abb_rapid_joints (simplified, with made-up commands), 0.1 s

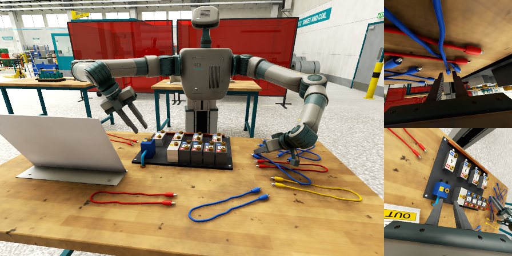R joints 88 68 -85 102 -62 85 -146, 520 -343 1027, -17 46 -87, 4 89 46, 34. L joints 80 31 -105 71 -49 100 -127, 509 193 886, -77 -22 -60, 28 -96 0, 28. Torso joints 729. Base. Camera 1325 -202 1327, -93 9 -36, 9 100 0
T_ROB_R: MoveAbsJ [87.6,67.9,-85.2,102.4,-62.1,85.2,-146.2], v10, fine, tool0;
T_ROB_R: g_MoveTo 33.9;
T_ROB_L: MoveAbsJ [80.0,31.1,-104.7,71.1,-49.0,100.0,-127.2], v10, fine, tool0;
T_ROB_L: g_MoveTo 28.2;
Set_torso [729.3];
Set_base [0.0,0.0,0.0];

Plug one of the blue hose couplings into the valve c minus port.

T_ROB_L: MoveAbsJ [79.2,30.8,-104.7,70.3,-49.7,99.5,-127.9], v80, fine, tool0;
